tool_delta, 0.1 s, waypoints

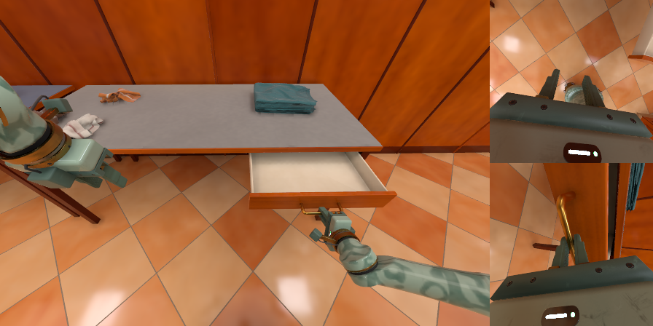R 280 544 288, 0 46 89, 0 -89 46, 12. L -294 276 218, 0 96 27, 100 0 1, 44. Base. Head 0 45. Camera 1218, 0 71 71, 100 0 0

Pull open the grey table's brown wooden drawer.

R500491483502500502489 L500499499500500499500 B500500500 E501500
